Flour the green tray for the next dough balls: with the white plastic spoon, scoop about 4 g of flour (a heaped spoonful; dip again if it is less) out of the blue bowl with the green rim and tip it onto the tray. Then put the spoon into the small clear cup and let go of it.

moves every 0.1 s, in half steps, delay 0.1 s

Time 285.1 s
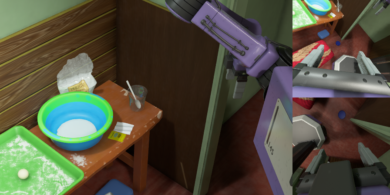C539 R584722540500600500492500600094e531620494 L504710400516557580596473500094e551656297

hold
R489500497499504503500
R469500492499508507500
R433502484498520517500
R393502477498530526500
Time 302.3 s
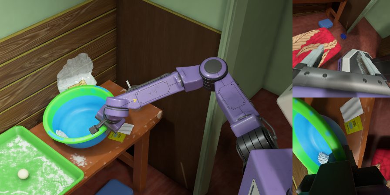C539 R473782547474588539580543457022e565708539 L504777400516557580596473501094e551724297

R490540498474498516500
R496534500484500508500
R500526500
R500518500
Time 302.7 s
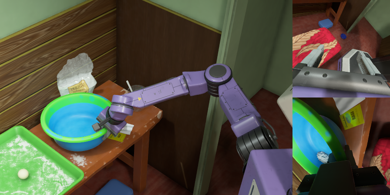C539 R471789546464590525576544451022e571716543 L504777400516557580596473501094e551724297

hold
hold
R503502501499500498500
hold
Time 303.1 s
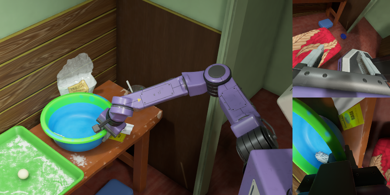C539 R471790546464590524576544451022e571716542 L504777400516557580596473501094e551724297

hold
hold
R502502499499500498500
hold
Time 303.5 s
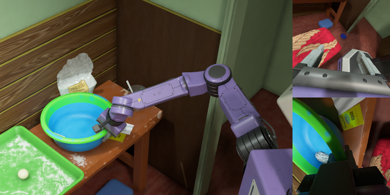C539 R471790546464590524576544452022e571716543 L504777400516557580596473501094e551724297

hold
hold
hold
hold
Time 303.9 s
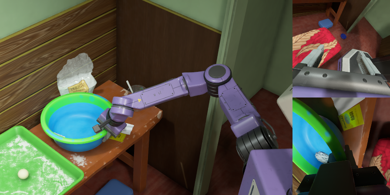C539 R471790546464590525576544452022e571716543 L504777400516557580596473501094e551724297

hold
R500502500499500498539
hold
hold
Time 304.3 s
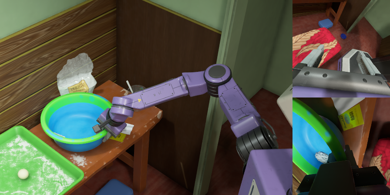C539 R471790546464590524576543452055e571716542 L504777400516557580596473501094e551724297

hold
R500496500
R504488498
R509476495
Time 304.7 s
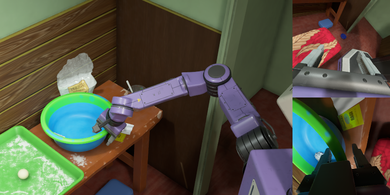C539 R471790546464590524576543452061e571716542 L504777400516557580596473501094e551724297

R519454488
R528434485
R536420490496504502500
R541416505495512503497e547570507
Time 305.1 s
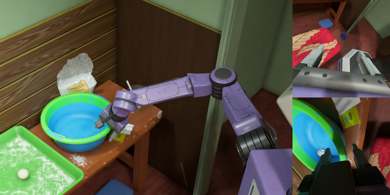C539 R475781544464590524576543452061e576720544 L504777400516557580596473500094e551724297

R543432538488530511500e546572501
R542452571482548517494e544564497
R539476604472566524500
R538488623468578528497
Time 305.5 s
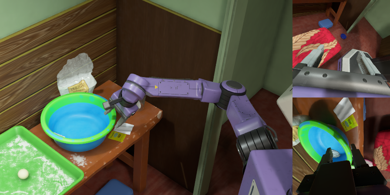C539 R483770554461589523557543430054e586737544 L504777400516557580596473501094e551724297

R537496634464586530500e529542491
R539496638465588532496e523532492
R538496641465588532500e518516495
R542498643465586532497e512510496
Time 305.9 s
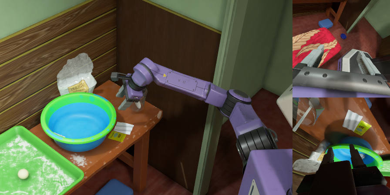C539 R488769575457587524512532406047e590743543 L504777400516557580596473500094e551724297

R542498643465584532500e505494502
R542496636467582531500e499490503
R536496612475566525500e496486505
R527496581483548518500e496484505
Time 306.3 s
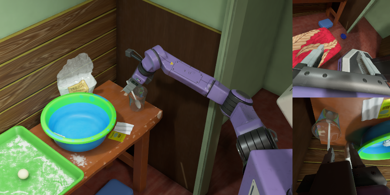C539 R496768601454584528456506411044e591742543 L504777400516557580596473501094e551724297

R515498546492528511500
hold
hold
hold
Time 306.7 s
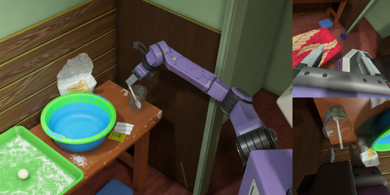C539 R498768607454583531445500416044e591741544 L504777400516557580596473501094e551724297

hold
hold
hold
hold
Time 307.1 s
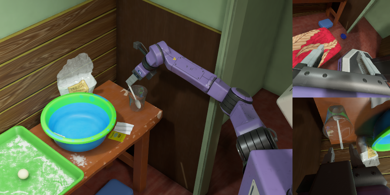C539 R498768607454583531445500417044e591741544 L504777400516557580596473501094e551724297

hold
hold
hold
hold
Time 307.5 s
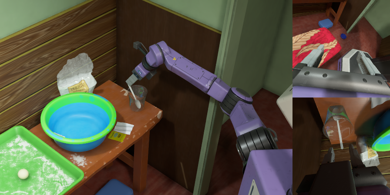C539 R498768607454583531445500417044e591741544 L504777400516557580596473501094e551724297

R496504502500500500495
R491512505500500500488
R483524511
R478534514500500500496
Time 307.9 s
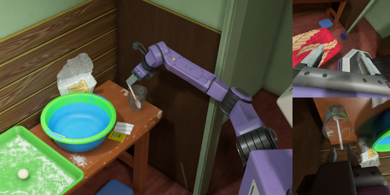C539 R497770608454583531445501417032e590741544 L504777400516557580596473501094e551724297

R476536515e481478503
R480534513503500501500e485474506
R485524510e488480504
R490516507
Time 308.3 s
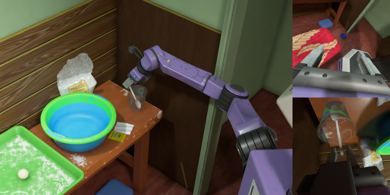C539 R493776610454583531445501417028e587737544 L504777400516558580596473501094e551724297

R495508503
hold
hold
R500498500500502500472
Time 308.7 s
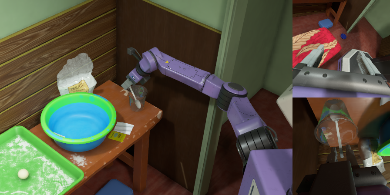C539 R492778611454583532445501417028e586736544 L504777400516557580596473501094e551724297

hold
hold
hold
hold
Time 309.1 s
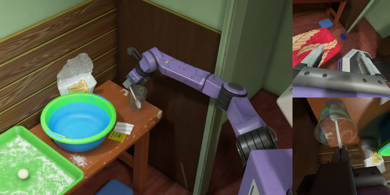C539 R492777611454583532444501417007e586736544 L504777400516557580596473501094e551724297

hold
hold
hold
hold
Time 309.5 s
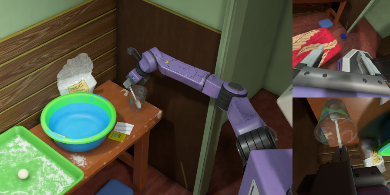C539 R492777611454583532444501417007e586736544 L504777400516557580596473501094e551724297

R500492500
R502482499
R501462497501498502500
R501444497
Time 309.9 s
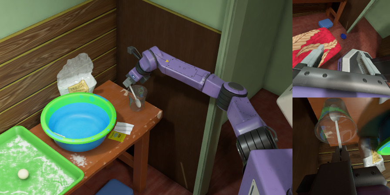C539 R492776611454583532444501417007e586736544 L504777400516557580596473501094e551724297

R500422496
R502408495500502500500
R502404490497508499500
R501412488495518498500
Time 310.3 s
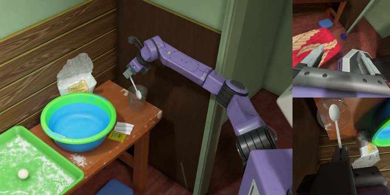C539 R493760610453582532444501417007e585732545 L504777400516557580596473500094e551724297

R494432485487534498500
R487456480481552499500
R481480469476570497500
R480496458471584497500
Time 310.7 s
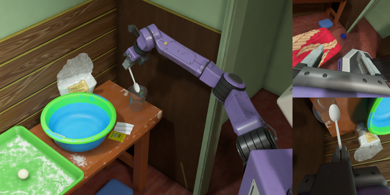C539 R491750606464586535423494437007e580724545 L504777400516557580596473501094e551724297

R479502448470590498500
R479502439470592498500
R475504427470592498500
R470510417470592498500
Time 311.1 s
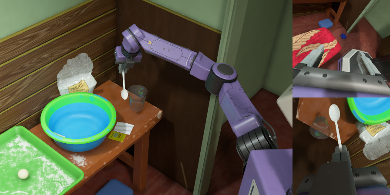C539 R487751598482592534402488482007e573715543 L504777400516558580596473501094e551724297

R464520406468592499500
R458528400468592499500
R451536395468592499500
R444542389470592498500
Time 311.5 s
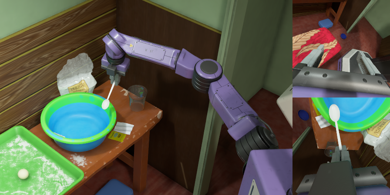C539 R481754581500598521409491540007e559708537 L504777400516558580596473501094e551724297

R441544393472584499500
R442542404475574500500
R456532428480556501500
R468522451487538500500
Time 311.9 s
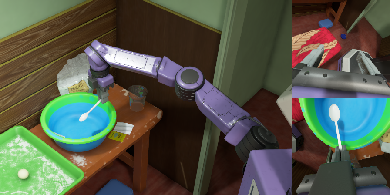C539 R471762563507600502440502580007e545709527 L504777400516558580596473501094e551724297

R482510475493520499500
hold
hold
hold
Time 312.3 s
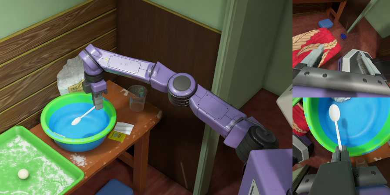C539 R468764558507600497451506587007e539712522 L504777400516557580596473501094e551724297

hold
hold
hold
hold
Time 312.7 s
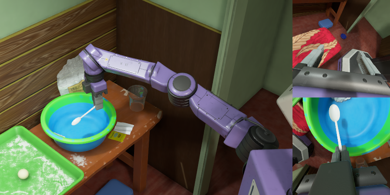C539 R468764558507600497451506587007e539712522 L504777400516557580596473501094e551724297

hold
hold
hold
hold
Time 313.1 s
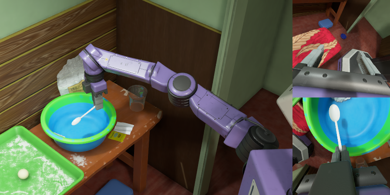C539 R468764558507600497451506587007e539712522 L504777400516557580596473500094e551724297

hold
hold
hold
hold
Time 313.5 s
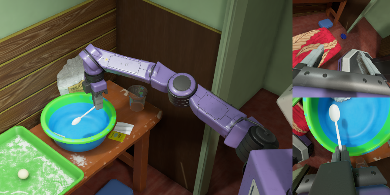C539 R468764558507600497451506587007e539712522 L504777400516557580596473500094e551724297

R500512496
R499530494498502501500
R498560488496502500500
R496582484
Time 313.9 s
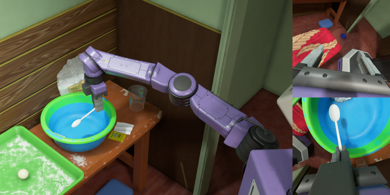C539 R468767557507600497451506587007e539713523 L504777400516557580596473501094e551724297

R497592481496502500500
R497586486496502500500
R498570492496504500500
R497558495496506502500
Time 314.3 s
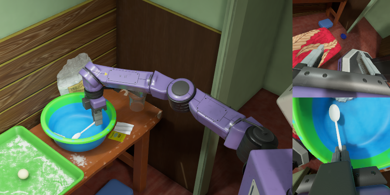C539 R467783555508600494452509587007e539719524 L504777400516558580596473501094e551724297

R494542489495514503500
R494530485493524504500
R489518479489534506500
R485512476488540507500
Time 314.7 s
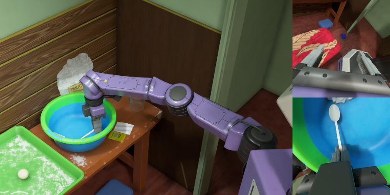C539 R466790553505599489461512591007e538723523 L504777400516557580596473501094e551724297

R482510475489542508500
R481510481490540512500
R479512486494536514500
R478512489495532516500
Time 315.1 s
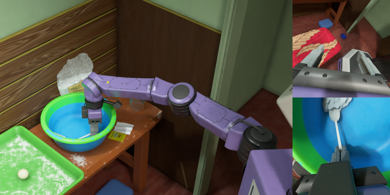C539 R463792549496598483485516597007e541724525 L504777400516557580596473501094e551724297

R477512492499528516500
R479512495502526517500
R479512500507526517500
R481512503508524516500
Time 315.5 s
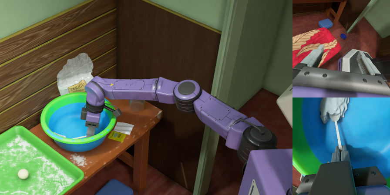C539 R459795547482597485502515599007e547725531 L504777400516557580596473501094e551724297

R485504506509520513500
R488492504511516512500
R493472504512508510500
R499456503513502507500
